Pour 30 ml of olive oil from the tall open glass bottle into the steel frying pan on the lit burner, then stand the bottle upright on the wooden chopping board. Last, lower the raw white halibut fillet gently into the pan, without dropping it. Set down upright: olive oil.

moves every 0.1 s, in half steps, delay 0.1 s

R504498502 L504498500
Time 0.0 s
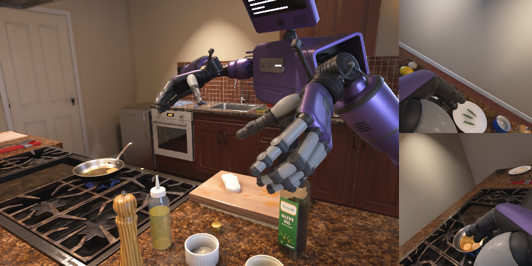C515 R475546573490558419401504515168t526481716i537682718m507683719r478684713l451681680e483520739 L531552407418557505496485599168t526519716i537318718m507317719r478316713l451319680e679592441

R504494500 L502494501e473494486
R503484499e505516504 L502484501e452506498
R503470499e505514502 L504470500e438504505
R504458502e506500501 L504458502e433494507
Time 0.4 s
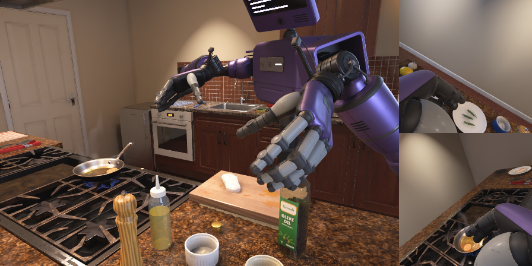C515 R475543573490558419401504515168t526481716i537682718m507683719r478684713l451681680e483520739 L531549407418556505496485599168t526519716i537318718m507317719r478316713l451319680e672595444

R504450500e505490502 L504450502e431482502
R504444500e505484502 L502444501e434474496
R503452499e505482502 L503450499e446470498
R503458499e506482505 L503458499e458468501
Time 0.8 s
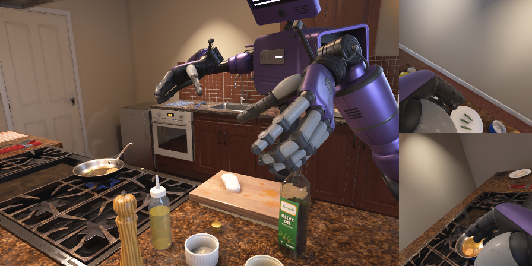C515 R475531573490558419401504515168t526481716i537682718m507683719r478684713l451681680e483514737 L531538407418557505496485599168t526519716i537318718m507317719r478316713l451319680e661592447

R504462500e507482508 L502460501e462470502
R504458500e506482507 L502456501e459470503
R503454499e506478505 L502454501e457468503
R503454499e506478505 L504456500e459466503
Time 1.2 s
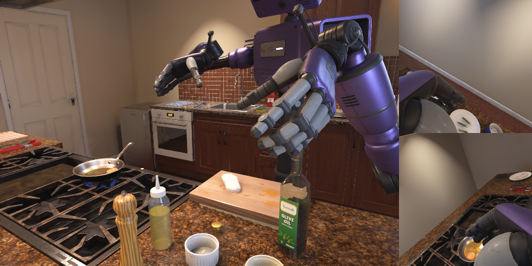C515 R475523573490558419401504515168t526481716i537682718m507683719r478684713l451681680e484508737 L530529407418557506496485599168t526519716i537318718m507317719r478316713l451319680e655586449

R504456500e506478505 L504458500e461466504
R504460500e506480505 L504458502e460468506
R504458500e506480505 L502458501e456468509
R504458500e506480505 L502458501e450470513
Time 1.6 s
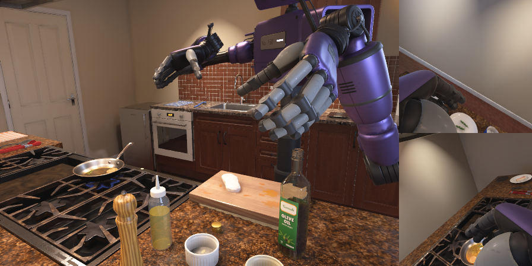C515 R475514573490558419401504515168t526481716i537682718m507683719r478684713l451681680e484502737 L531520407418557506496485599168t526519716i537318718m507317719r478316713l451319680e648581453

R504464500e508484506 L503462499e452474518
R504476500e508494506 L504474500e454482523
R503488499e508508506 Le456496520
hold
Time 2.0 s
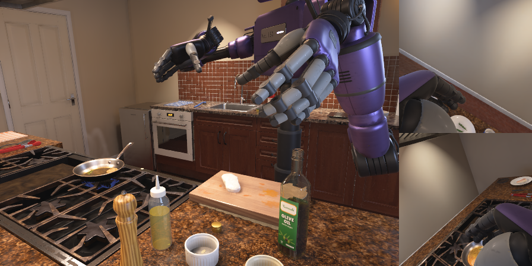C515 R475508573490558419401503515168t526481716i537682718m507683719r478684713l451681680e485498736 L531515407418557506496485599168t526519716i537318718m507317719r478316713l451319680e640578458

hold
hold
hold
L521506492499508502500t500497501i500503501m500503500r500503500l500502501
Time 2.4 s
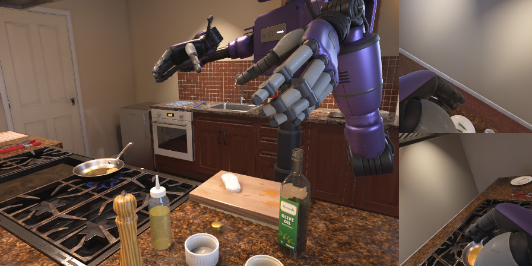C515 R475508573490558419401504515168t526481716i537682718m507683719r478684713l451681680e485499736 L531515407418557506496485599168t526519716i537318718m507317719r478316713l451319680e639578459

L538520480497516503500t500489501i500511501m500512500r500512500l500508505
L559534467497526507500t500489501i500512501m500512500r500512500l500508504
L574542459496530509500t500488500i500511500m500512500r500512500l500507503
L580546455496530509500t500489500i500510500m500512500r500512500l500508504
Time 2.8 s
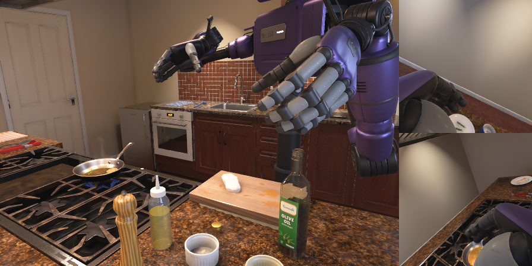C515 R475508573490558419401504514168t526481716i537682718m507683719r478684713l451681680e485499737 L541521402419555520516488598149t527506718i537331720m507330719r478329713l452332686e650583467

L580548455494530508500t500488500i500511500m500512500r500512500l500511504
L577548456494528508500t500487500i500510500m500512500r500512500l500512504
L577548456495528506500t500488500i500510500m500512500r500512500l500508502e521498503
L576552458496528505500t500488500i500511500m500512500r500512500l500508501
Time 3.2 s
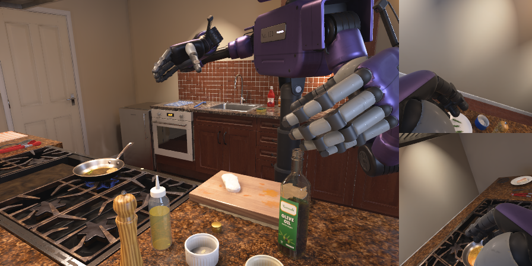C515 R475508573490558419401504514168t526481716i537682718m507683719r478684713l451681680e485499737 L558531394423551539543495590119t527490718i537345720m507346719r478345713l452345691e660584472

L573558460496528505500t500496500i500510500m500505500r500505500
L561574466497526503500t500497500i500504500m500505500r500504500
L549588474497522503500t500501500i500499500m500501500
L533600486500516500500t500492500i500502500m500503500
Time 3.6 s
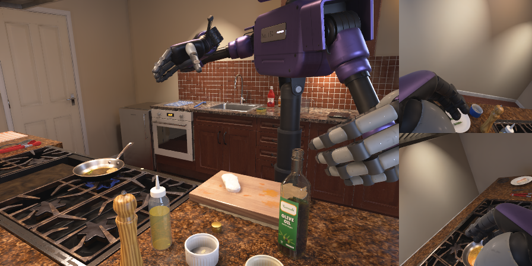C515 R475508573490558419401504515168t526481716i537682718m507683719r478684713l451681680e485499737 L572547388431548555563501578105t527484718i537353720m507354719r478353713l452350691e665582470

L520606496501510498500t500497500r500501500e493510516
L510608502501508498500t500493500i500504500m500503500e487514518
L507606503501508498500t500501500i500501500m500501500e491510516
R504498500 L508602501502508496500e493506510
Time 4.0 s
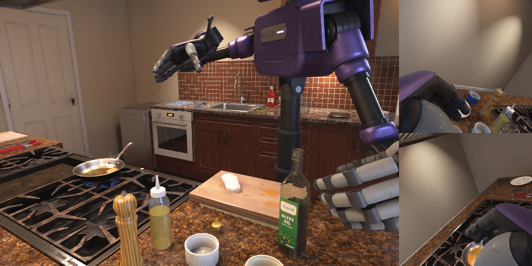C515 R475508573490558419401504515168t526481716i537682718m507683719r478684713l451681680e485499736 L575570388436546562570501571097t527479718i537356720m507356719r478353713l452350691e665584475

L509592500500506496500m500499500e491504505
L508568501500504496500
L505542502497502497500
L504518502
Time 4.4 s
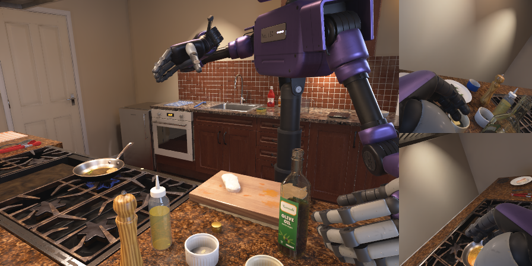C515 R475508573490558419401504515168t526481716i537682718m507683719r478684713l451681680e485499736 L576586389440545566574501567099t526481718i537356720m507355719r478353713l452350691e665585476

hold
hold
hold
hold
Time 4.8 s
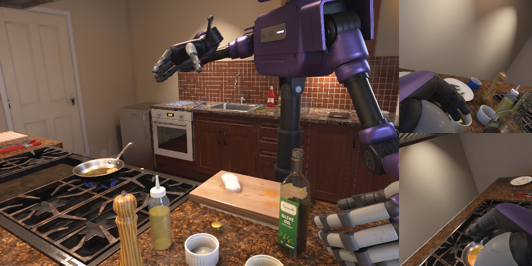C515 R475508573490558419401504515168t526481716i537682718m507683719r478684713l451681680e485499736 L576586389440547565573500568099t526481718i537356720m507355719r478354713l452350691e666585476

hold
hold
L504496500
hold
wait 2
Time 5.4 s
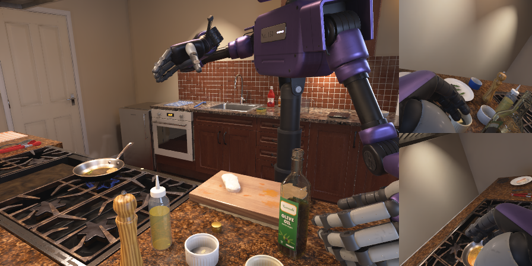C515 R475508573490558419401504515168t526481716i537682718m507683719r478684713l451681680e485499736 L577586389440547565573500568099t526481718i537356720m507355719r478354713l452350691e666585476

L492510512
L480522524
L467534540
L459538547t500496500i500504500m500504500r500504500l500503500
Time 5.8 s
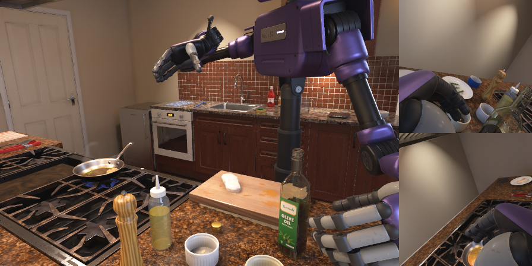C515 R475508573490558419401504515168t526481716i537682718m507683719r478684713l451681680e485499736 L572591393440547565574500568099t526481718i537356720m507355719r478354713l452350691e664587481

L460536545t500488500i500512500m500512500r500512500l500511500
L467528540m500512500r500512500l500511500
L474516534t500490500i500505500m500505500r500511500l500510500
L475510530t500498500i500504500m500505500r500505500l500504500
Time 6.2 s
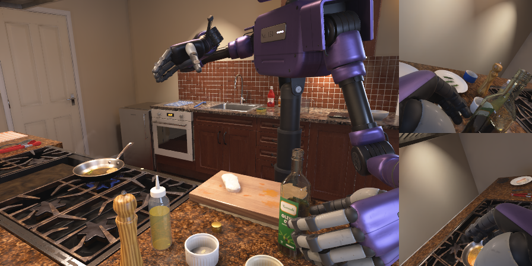C515 R475508573490558419401504515168t526481716i537682718m507683719r478684713l451681680e485499736 L564597402440547565574500568076t527469718i537367720m507367719r478366713l452362691e661591489

L480506526t500498500m500503500l500503500
L484502521m500501500
L492500512t500490499i500506499m500502499
Lt500498500i500502500m500501500
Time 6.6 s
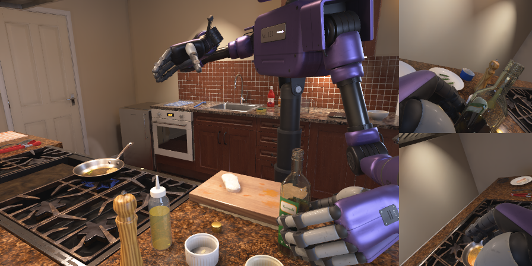C515 R475508573490558419401504515168t526481716i537682718m507683719r478684713l451681680e485499736 L560598406440547565573500568070t527466718i537371720m507369719r478369713l452365691e659592493

Li500499500
Lt499498500i500504500m500504500r500505500l500504500
Lm500505500
Lt500496500m500505500r500505500l500504500
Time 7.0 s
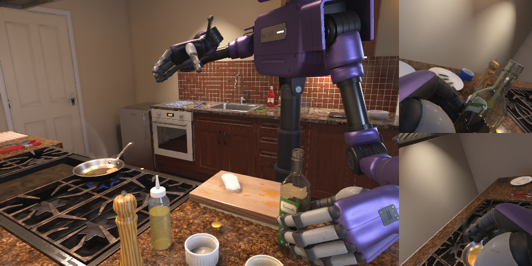C515 R475508573490558419401504515168t526481716i537682718m507683719r478684713l451681680e485499736 L560598406440547565573500568061t526462717i537375719m507373719r478372713l452368691e659592493

Lt500497500i501500500m500504500r500505500l500504500
Lt500502500m499500500r500506500l500505500
Lt501489498i500506499m500502499l500506500
Lt502476495i499513497m500506498
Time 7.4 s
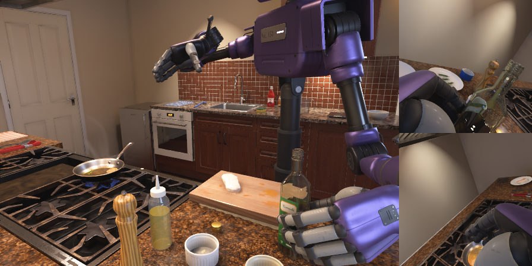C515 R475508573490558419401504515168t526481716i537682718m507683719r478684713l451681680e485499736 L560598406440547565573500568059t526461717i537376719m507375719r478378713l452374691e659592493

Lt503466492i499518496m501509498r500505499
Lt503468492m500509498
Lt503468492i499519496m500510498r500506499l500502500
Lm500510497
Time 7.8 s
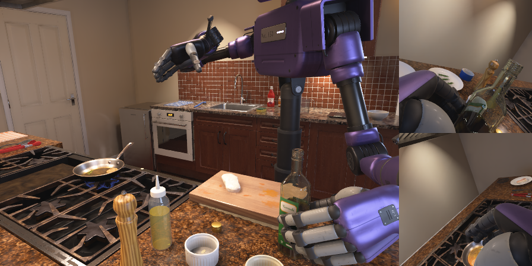C515 R475508573490558419401504515168t526481716i537682718m507683719r478684713l451681680e485499736 L560598406440547565573500568055t527458717i537377719m507376719r478379713l452376691e659592493

Lt502468492
hold
L502488501e480500491
L503466503
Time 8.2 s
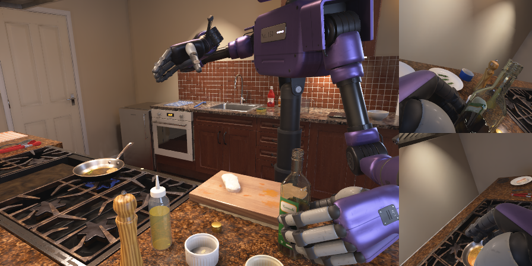C515 R475508573490558419401504515168t526481716i537682718m507683719r478684713l451681680e485499736 L560598406440547565573500568055t526458717i537377719m507376719r478380713l452378691e659592493

L497442516
L492422536
L482418555
L468422567498500499500e474510519
